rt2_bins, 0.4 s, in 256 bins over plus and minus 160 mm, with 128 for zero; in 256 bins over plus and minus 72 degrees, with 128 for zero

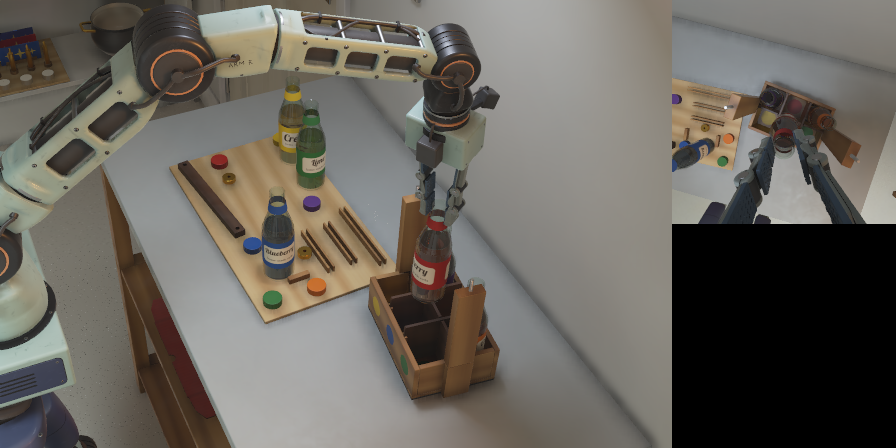R 664 -101 305, 9 7 -99, 51 -86 -1, 28. Base. Camera 35 -1055 1309, 32 66 -68, 91 -41 3

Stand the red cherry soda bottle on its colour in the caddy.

0 154 120 122 128 128 128 255 128 128 128
